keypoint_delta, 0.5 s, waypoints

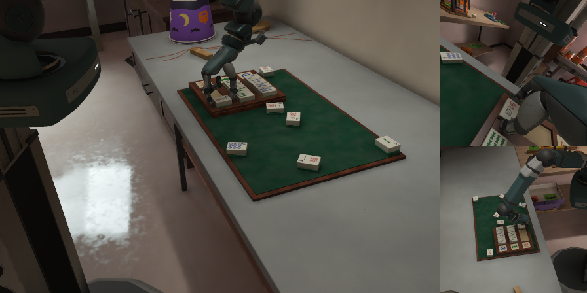R -25 497 1036, 10 97 -21, -93 2 -36, 28, tips 14 17 124, 14 74 125, 6 45 64. Base. Camera 1412, -3 53 85, 100 6 0

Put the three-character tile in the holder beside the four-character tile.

R500476502516495492500500493t500495500i501506500m500500505 B500500500
